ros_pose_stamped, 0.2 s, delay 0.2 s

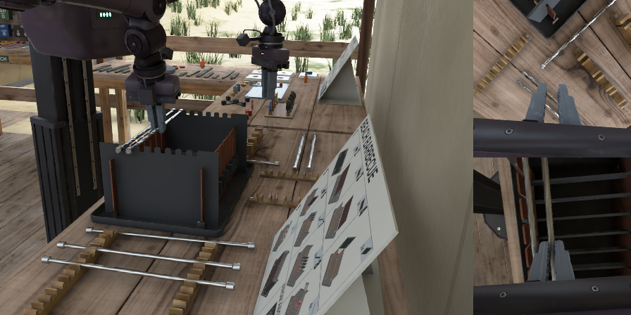R 277 -25 162, -10 22 -97, 91 41 0, 7. L 383 279 202, 0 0 -100, -90 43 0, 14. Base. Camera 1006 -745 457, -54 77 -34, 81 58 2
right_pose: {position: {x: 0.2765, y: -0.0254, z: 0.1615}, orientation: {x: -0.541, y: -0.832, z: -0.067, w: 0.104}}
right_gripper: {position: 0.0071}
left_pose: {position: {x: 0.3826, y: 0.2792, z: 0.2020}, orientation: {x: 0.532, y: -0.846, z: 0.001, w: 0.000}}
left_gripper: {position: 0.0142}
base: {forward: 0.0000, left: 0.0000, turn_left: 0.000}

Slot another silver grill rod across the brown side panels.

right_pose: {position: {x: 0.2764, y: -0.0255, z: 0.1601}, orientation: {x: -0.540, y: -0.832, z: -0.066, w: 0.105}}
right_gripper: {position: 0.0221}
left_pose: {position: {x: 0.3828, y: 0.2793, z: 0.2019}, orientation: {x: 0.532, y: -0.847, z: 0.001, w: 0.000}}
base: {forward: 0.0000, left: -0.0001, turn_left: 0.000}
